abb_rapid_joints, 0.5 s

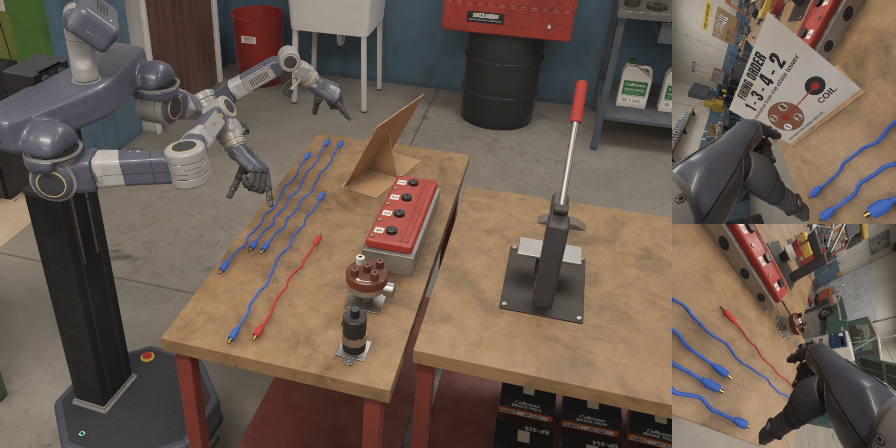R joints -22 96 -92 79 61 -116 86, 405 103 174, -1 -41 -91, 100 -2 0, 72, tips 15 -12 123, 15 106 124, 6 43 75, -10 40 66, -22 39 60. L joints 90 68 -52 75 58 -74 -39, 416 676 174, 0 41 -91, -100 1 0, 72, tips 15 12 123, 15 -106 124, 6 -43 75, -10 -40 66, -22 -39 60. Torso joints 584. Base. Camera 1167 -1348 1137, -29 79 -54, 94 35 1
T_ROB_R: MoveAbsJ [-21.7,96.2,-92.1,79.4,60.9,-115.6,86.1], vmax, fine, tool0;
T_ROB_R: g_MoveTo 71.7;
T_ROB_R: Set_thumb [15.1,-12.3,123.0];
T_ROB_R: Set_index [15.3,105.6,123.7];
T_ROB_R: Set_middle [6.4,43.2,74.6];
T_ROB_R: Set_ring [-9.7,40.2,66.5];
T_ROB_R: Set_little [-21.6,39.0,60.0];
T_ROB_L: MoveAbsJ [89.7,68.5,-51.7,75.4,57.5,-74.4,-39.2], vmax, fine, tool0;
T_ROB_L: g_MoveTo 71.8;
T_ROB_L: Set_thumb [15.1,12.3,123.0];
T_ROB_L: Set_index [15.3,-105.6,123.7];
T_ROB_L: Set_middle [6.2,-43.4,74.6];
T_ROB_L: Set_ring [-9.7,-40.3,66.4];
T_ROB_L: Set_little [-21.6,-39.0,60.0];
Set_torso [583.7];
Set_base [0.0,0.0,0.0];

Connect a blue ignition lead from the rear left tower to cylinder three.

T_ROB_R: MoveAbsJ [-21.5,96.3,-91.9,80.1,61.0,-115.9,86.6], vmax, fine, tool0;
T_ROB_R: g_MoveTo 71.3;
T_ROB_R: Set_thumb [14.9,-12.0,123.1];
T_ROB_R: Set_index [15.4,105.7,124.1];
T_ROB_R: Set_middle [6.5,43.2,74.5];
T_ROB_R: Set_ring [-9.6,40.2,67.0];
T_ROB_R: Set_little [-21.2,39.0,60.3];
T_ROB_L: MoveAbsJ [90.1,68.4,-51.6,76.1,57.6,-74.7,-39.0], vmax, fine, tool0;
T_ROB_L: g_MoveTo 71.3;
T_ROB_L: Set_thumb [15.0,12.0,123.1];
T_ROB_L: Set_index [15.4,-105.7,124.0];
T_ROB_L: Set_middle [6.4,-43.1,74.5];
T_ROB_L: Set_ring [-9.7,-40.3,67.0];
T_ROB_L: Set_little [-21.2,-39.0,60.3];
Set_base [46.9,13.6,3.4];
